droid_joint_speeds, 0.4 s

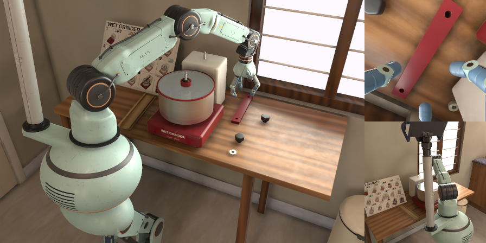R joints 28 59 55 4 60 -122, 569 -314 98, -1 0 -100, -4 100 0, 70, tips 0 -42 146, 37 22 147, -37 22 147. Torso joints 278. Base. Camera -765 -689 979, 71 36 -61, 44 -90 -2

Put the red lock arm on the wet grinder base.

[0.00, 0.01, -0.01, 0.00, -0.01, 0.00, 0.51, 0.000, 0.000, 0.000, 0.000, 0.000, 0.000, 0.000, 0.000, 0.000, 0.000, 0.000, 0.000, 0.000]
